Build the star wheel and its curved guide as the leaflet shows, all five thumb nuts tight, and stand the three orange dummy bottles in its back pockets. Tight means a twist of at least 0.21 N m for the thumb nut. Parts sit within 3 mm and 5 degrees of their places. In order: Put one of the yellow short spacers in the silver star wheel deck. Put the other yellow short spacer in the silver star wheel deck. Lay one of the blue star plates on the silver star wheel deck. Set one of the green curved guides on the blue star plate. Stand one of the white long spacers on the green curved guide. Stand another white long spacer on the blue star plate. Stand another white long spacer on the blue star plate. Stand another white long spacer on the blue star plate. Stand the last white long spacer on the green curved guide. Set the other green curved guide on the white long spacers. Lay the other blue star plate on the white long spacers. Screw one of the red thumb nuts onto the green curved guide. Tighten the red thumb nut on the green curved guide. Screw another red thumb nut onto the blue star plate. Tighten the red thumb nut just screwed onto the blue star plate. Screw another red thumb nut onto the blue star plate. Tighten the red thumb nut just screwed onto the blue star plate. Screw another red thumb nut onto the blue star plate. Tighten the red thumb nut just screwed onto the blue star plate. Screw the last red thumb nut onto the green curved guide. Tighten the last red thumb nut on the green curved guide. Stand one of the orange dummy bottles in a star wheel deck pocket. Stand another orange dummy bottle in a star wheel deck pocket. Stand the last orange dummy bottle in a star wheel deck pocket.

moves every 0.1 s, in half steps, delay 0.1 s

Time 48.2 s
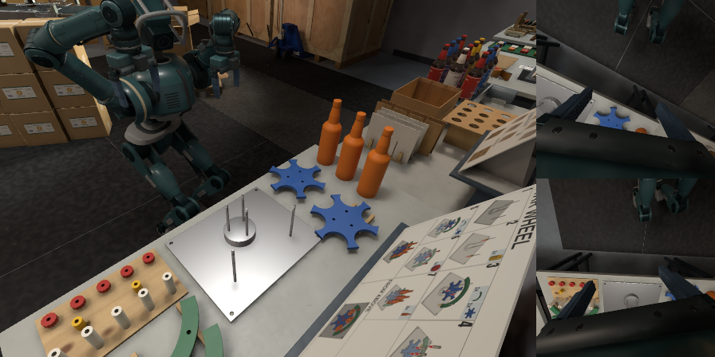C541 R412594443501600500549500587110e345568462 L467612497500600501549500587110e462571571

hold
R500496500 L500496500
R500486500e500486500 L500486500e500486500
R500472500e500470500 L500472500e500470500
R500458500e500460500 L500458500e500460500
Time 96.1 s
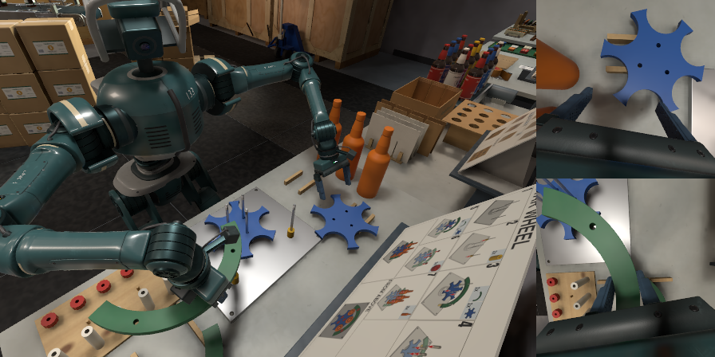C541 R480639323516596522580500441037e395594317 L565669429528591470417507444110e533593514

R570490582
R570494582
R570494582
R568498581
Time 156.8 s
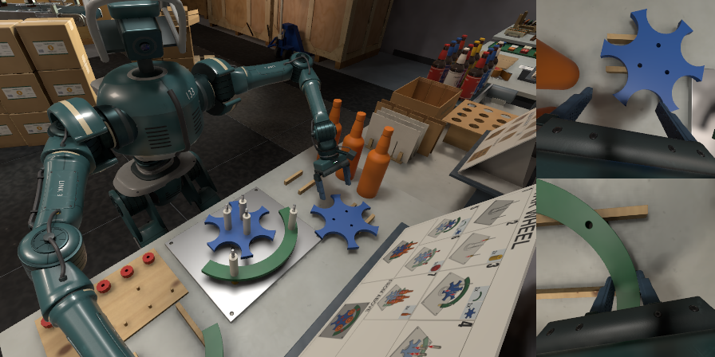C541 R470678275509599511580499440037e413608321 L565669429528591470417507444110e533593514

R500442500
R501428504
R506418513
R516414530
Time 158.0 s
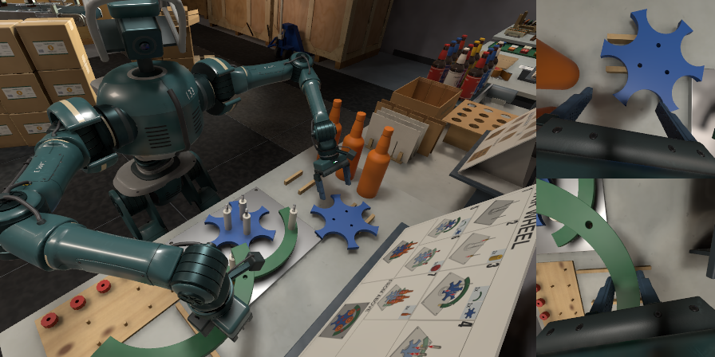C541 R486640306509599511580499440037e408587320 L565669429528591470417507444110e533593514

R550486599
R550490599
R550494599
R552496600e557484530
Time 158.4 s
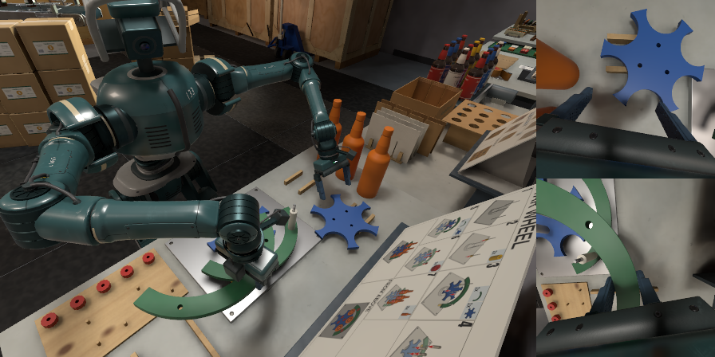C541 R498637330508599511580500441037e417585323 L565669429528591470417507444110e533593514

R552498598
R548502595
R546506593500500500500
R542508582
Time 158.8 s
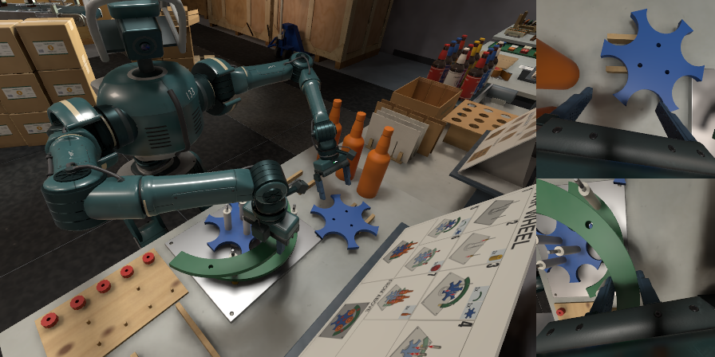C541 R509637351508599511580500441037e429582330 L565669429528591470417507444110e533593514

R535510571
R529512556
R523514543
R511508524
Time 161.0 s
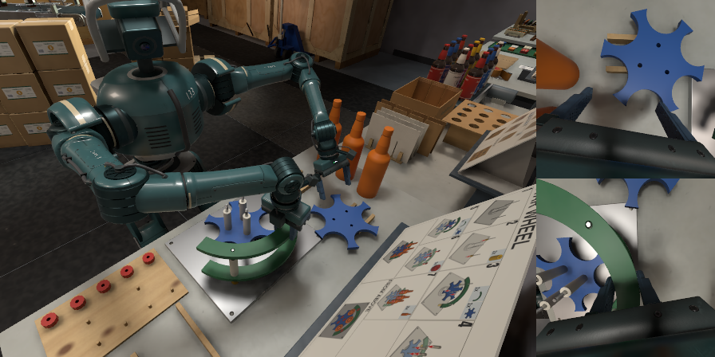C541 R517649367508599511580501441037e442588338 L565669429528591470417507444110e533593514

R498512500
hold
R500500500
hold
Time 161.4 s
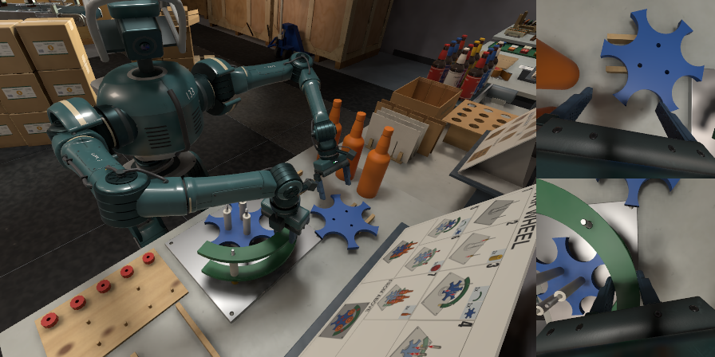C541 R517652367508599512580500441037e441590338 L565669429528591470417507444110e533593514

hold
hold
R500502500500500500523
hold
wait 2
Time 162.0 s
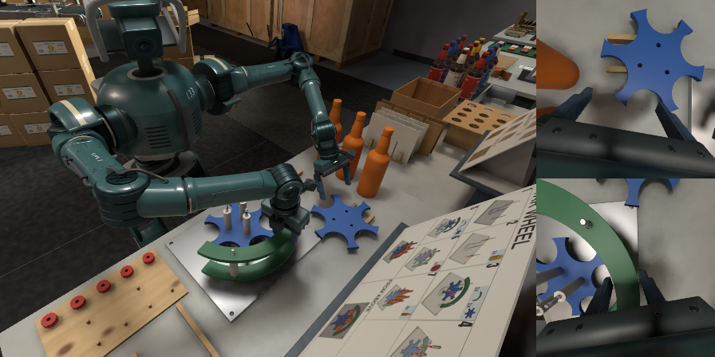C541 R517652367508599512580501441051e441590338 L565669429528591470417507444110e533593514

hold
hold
R498484500
R494456497
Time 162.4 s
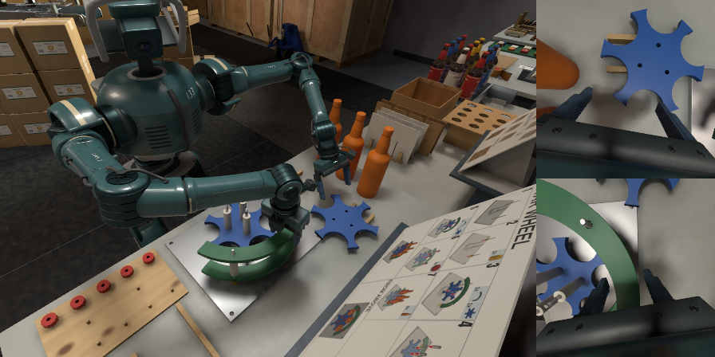C541 R517652367508599512580501441060e441590338 L565669429528591470417507444110e533593514

R474442486498496500500
R437454470496492501500
R411472456496490503500e426472450
R402482451497488504500e414478448
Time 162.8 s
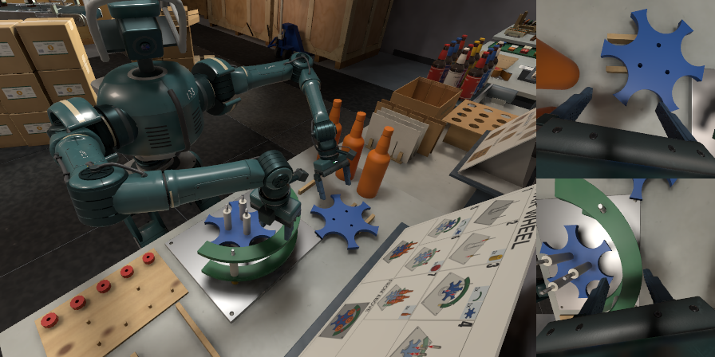C541 R510643364507599510582500443060e435585334 L565669429528591470417507444110e533593514

R400490451497488504500
R400496451497488504500
R400500449496486503500
R400504449496486503500
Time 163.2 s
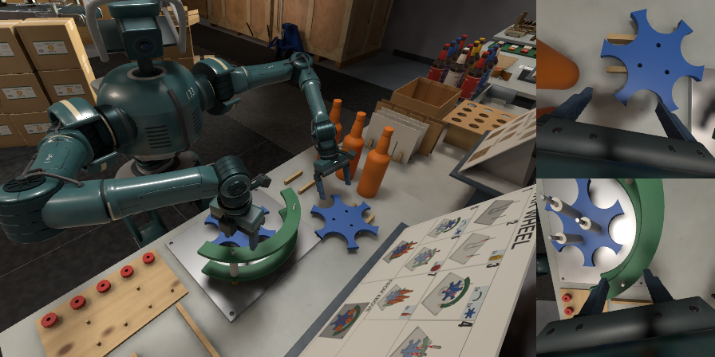C541 R489640353505600509587500450060e416582323 L565669429528591470417507444110e533593514

R400508451497488504500
R400514451497488504500
R402520451496488503500e400510491
R404524451496488503500
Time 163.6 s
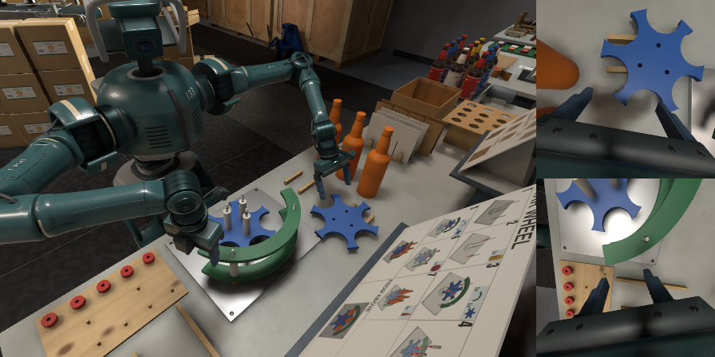C541 R465642341503600506592500460060e394584318 L565669429528591470417507444110e533593514

R405532453496488501500
R407542454496488501500
R415554459496488503500
R424568464496488503500
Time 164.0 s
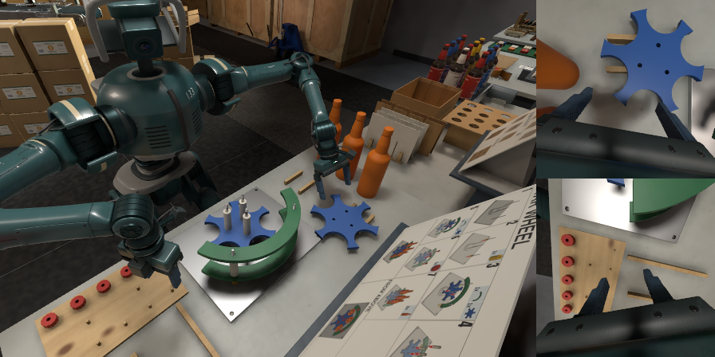C541 R445650331502600503595499468060e372589318 L565669429528591470417507444110e533593514

R443578470496488501500
R462584479496490501500
R481566489498492502500
R494532497
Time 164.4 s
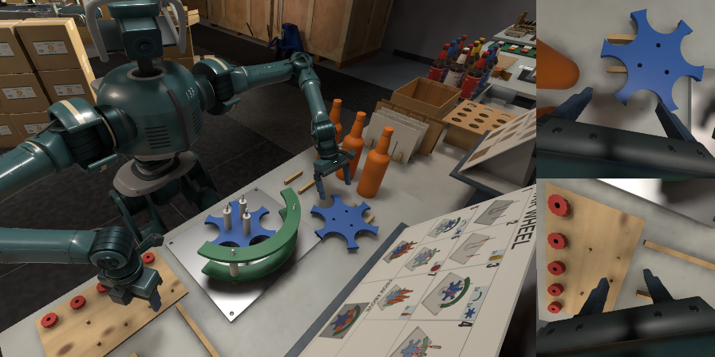C541 R434667326500600500597500476060e361596321 L565669429528591470417507444110e533593514

hold
hold
hold
L494492485507500505500
L490484470513500510500
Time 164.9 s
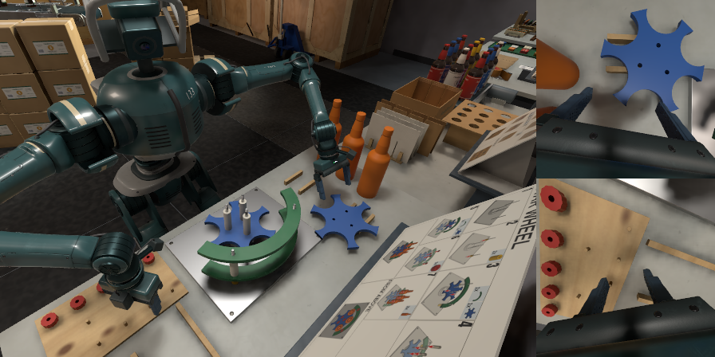C541 R434669326500600500597500477060e361597321 L565669429528591470417507444110e533593514

L485478458519498513500
L482480455520498515500
L482490455520498515500e519476420
L485502462519500513500e514482425
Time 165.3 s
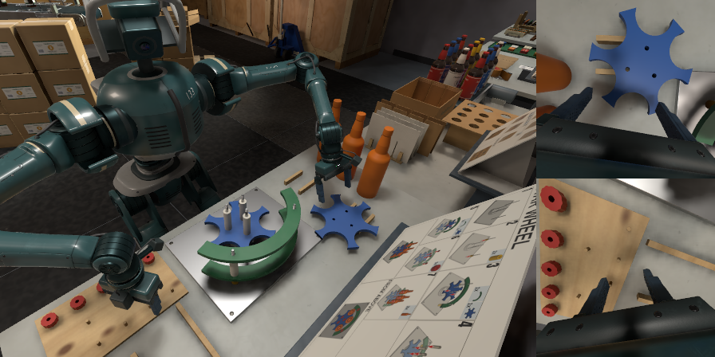C541 R434669326500600500597500477060e361597321 L562666422521596480417507444110e537589501

L491504477511500508500
hold
hold
hold
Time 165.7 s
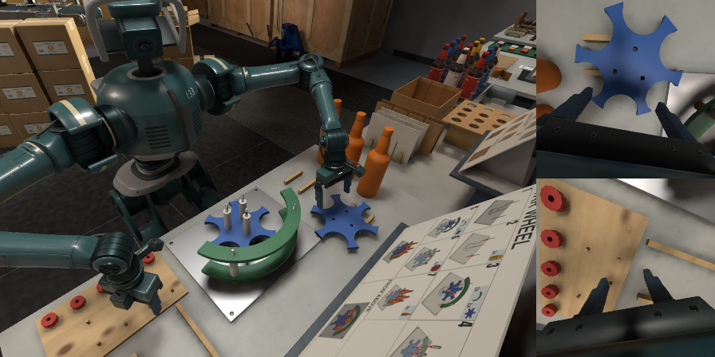C541 R434669326500600500597500477060e361597321 L560666416514599491417507445110e539587491

hold
L502518498
L504538497
L506548497
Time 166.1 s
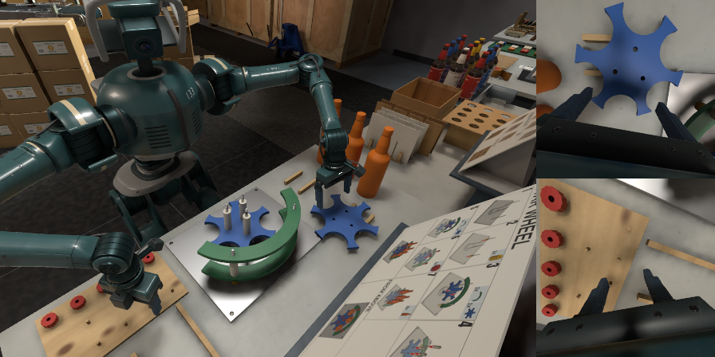C541 R434669326500600500597500477060e361597321 L560667416514599490417507445110e539587491

L506546497
L506536497
L504524497
L502512498
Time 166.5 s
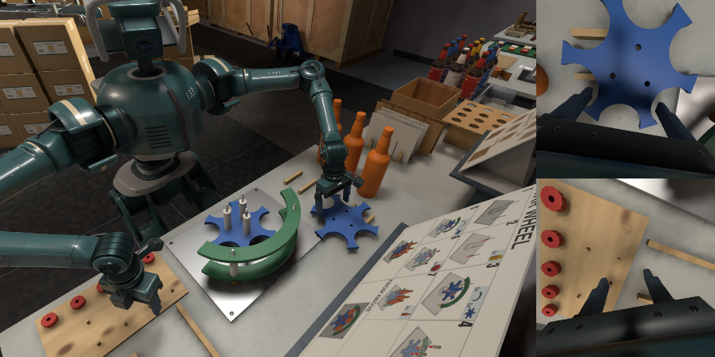C541 R434669326500600500597500477060e361597321 L561676415514599490417506444110e540591488

hold
hold
hold
L500500500500500500460
L500500500500500500460
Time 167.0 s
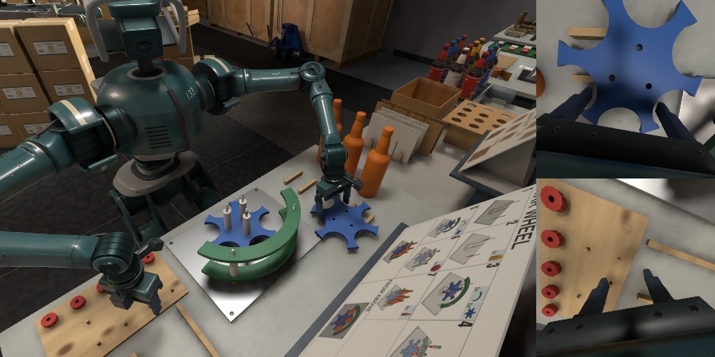C541 R434669326500600500597500477060e361597321 L561678415514599490417507445110e540592487

L500500500500500500460
L500500500500500500460
L500500500500500500490
L500500500500500500490
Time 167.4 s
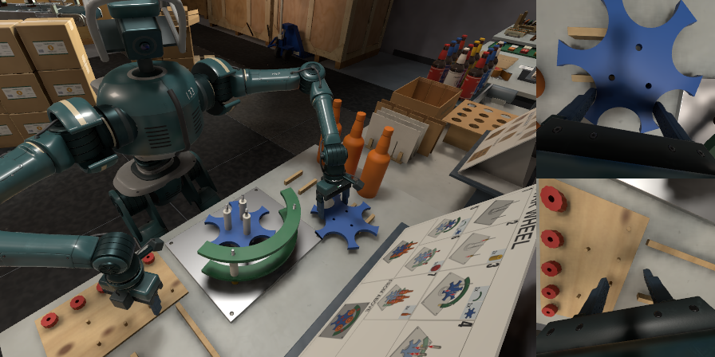C541 R434669326500600500597500477060e361597321 L561678415514599490417507445098e540592487

L500492500500500500490
L500482500
L500466498
L498452500
L496438497500498500500
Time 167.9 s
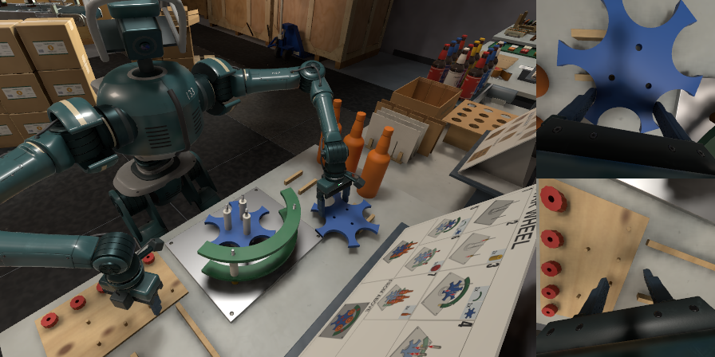C541 R434669326500600500597500477060e361597321 L561676415514599491417506445098e540591488

L490430499500496500500e494468511
L480420495498496500500e492462513
L469414494498496502500
L455414490498496502500
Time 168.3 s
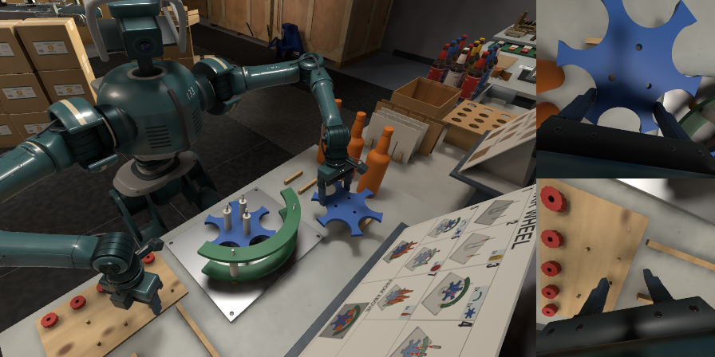C541 R434669326500600500597500477060e361597321 L560662414514599491418507443098e539584491

L441418488498496502500
L429426487498496500500
L419436483498496500500
L412448482500494502500e490462483
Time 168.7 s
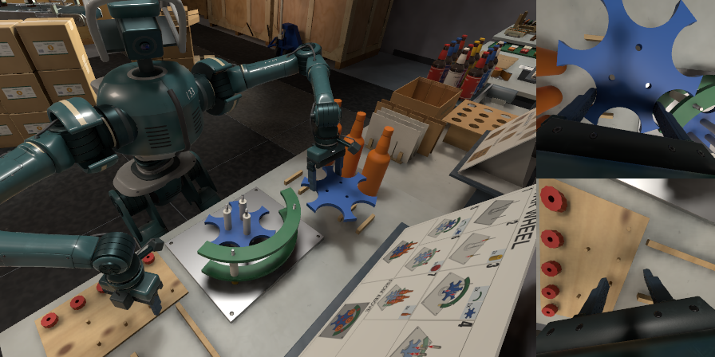C541 R434669326500600500597500477060e361597321 L547642412514599490420505440098e537577492

L406458482500494502500e491462477
L402466481498496502500e490466468
L400474481498496502500e491468464
L400482481498496502500e490470456
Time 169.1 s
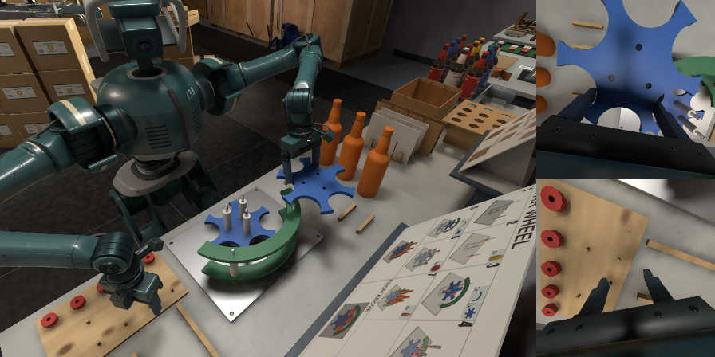C541 R434669326500600500597500477060e361597321 L527633408513599490422504437098e535570487

L400490479498496502500e486470450
L398496479498496502500e483470441
L398502481498496502500e480470435
L400508481498496502500
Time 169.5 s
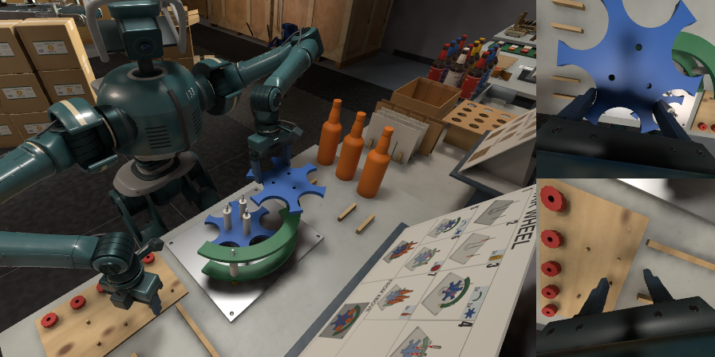C541 R434669326500600500597500477060e361597321 L505631404513599490425503434098e532563476

L406514482498496502500
L415518485498496502500
L427522486498496502500
L443528489
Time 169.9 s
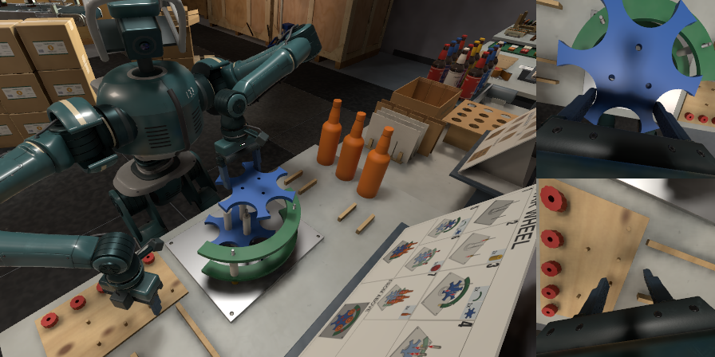C541 R434669326500600500597500477060e361597321 L487633401512599489427502432098e527558461

L461532493498498500500
L476526497
L490512499
hold
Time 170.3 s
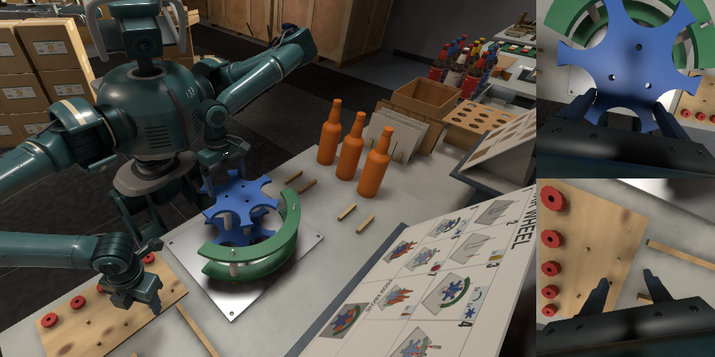C541 R434669326500600500597500477060e361597321 L476640399512599488428501430098e523558451

hold
L502506500
L502516500498500500500
L500518500
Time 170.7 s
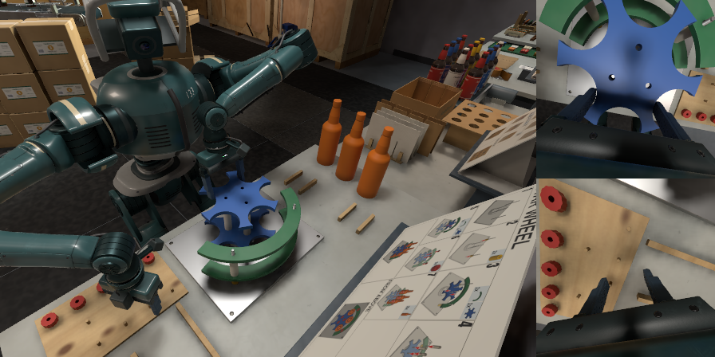C541 R434669326500600500597500477060e361597321 L475641399512599488428500430098e523559450

L500514500
L500514500
L500516500
L500512500
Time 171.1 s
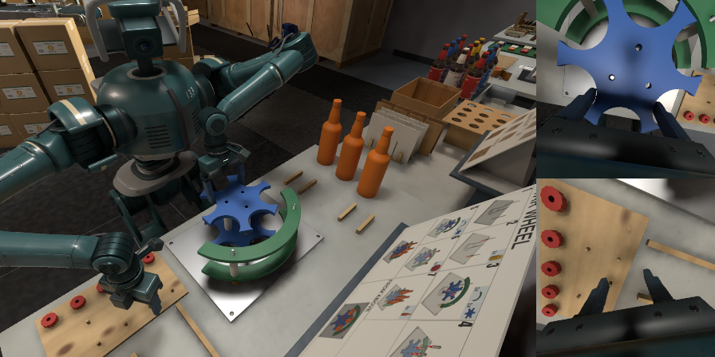C541 R434669326500600500597500477060e361597321 L475645399512599488428500430098e523561449

hold
hold
hold
L500508500
L500518502e495502491
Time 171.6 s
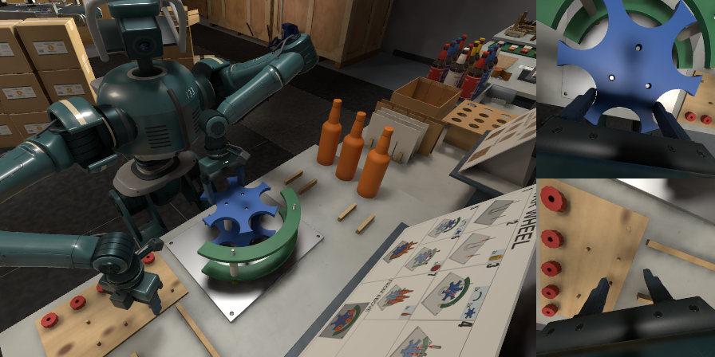C541 R434669326500600500597500477060e361597321 L475646399512599488428500430098e523561448

L500522502e495504489
L500520500e497506492
hold
L500502500
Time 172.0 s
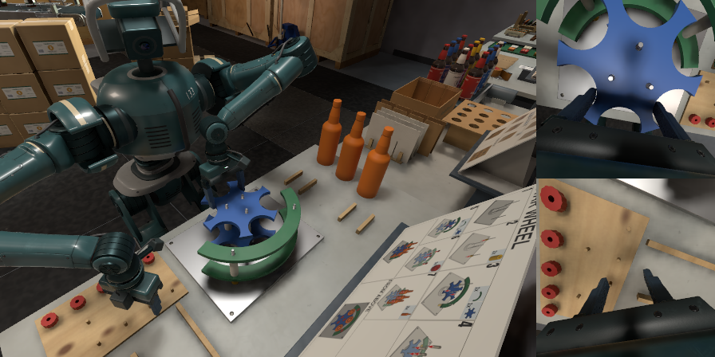C541 R434669326500600500597500477060e361597321 L475651399512599488428500430098e523563446

hold
hold
L500500500500500500512
hold
hold
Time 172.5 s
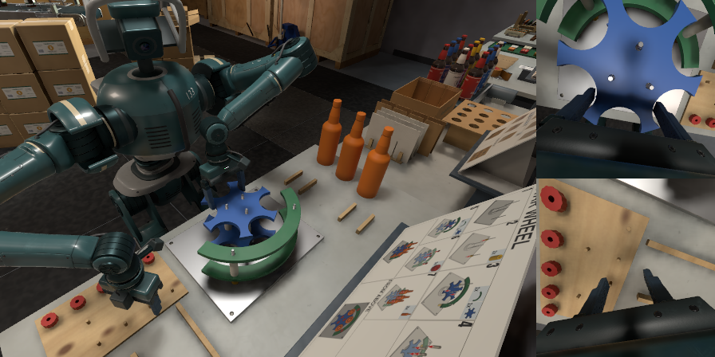C541 R434669326500600500597500477060e361597321 L475651399512599488428500431102e523563446

hold
L502486500
L502458500
L509434507498496498500
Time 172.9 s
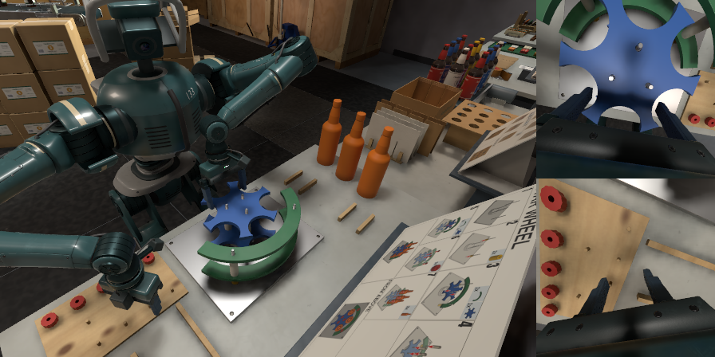C541 R434669326500600500597500477060e361597321 L475649399512599488428500431110e523562447

L523422523495492495500
L537422541495490493500
R500500500 L549430555495490493500
L558442562495490493500
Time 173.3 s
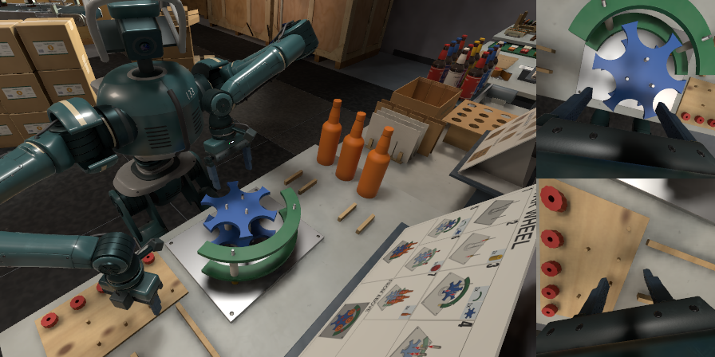C541 R434669326500600500597500477060e361597321 L481632405516598485432500427110e524555460

L562450567495488493500e513498617
L564456569495488491500e507506620
L566460569495488491500e504520622
L567464571495490491500e500536621
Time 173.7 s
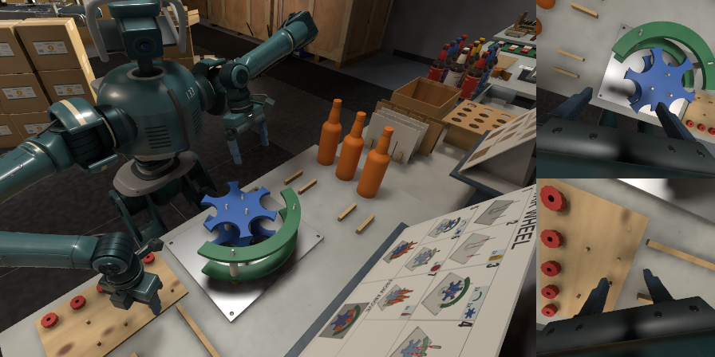C541 R434669326500600500597500477060e361597321 L495622420523596482438500421110e527555485

L569466574497490492500
L569468574497488492500
L569470574497488492500
L569474574497488492500
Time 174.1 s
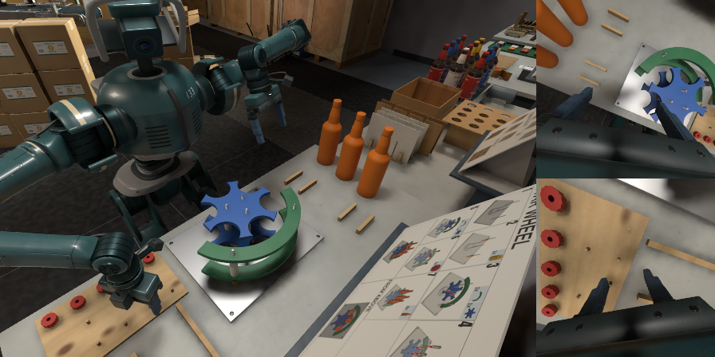C541 R434669326500600500597500477060e361597321 L508615433529594480444500417110e527565511

L571476576497488492500
L573478576495488491500
L573478576495490491500
L573480578497488490500
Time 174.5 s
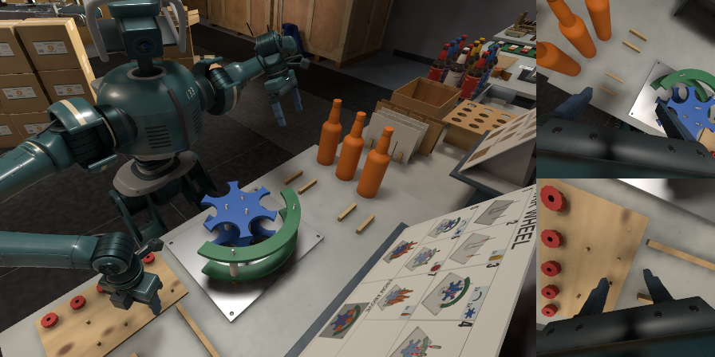C541 R434669326500600500597500477060e361597321 L524609451537591479452499412110e521583530

L573484578499488490500
L573488576497488492500
L573494578497488492500
L569504574499488490500
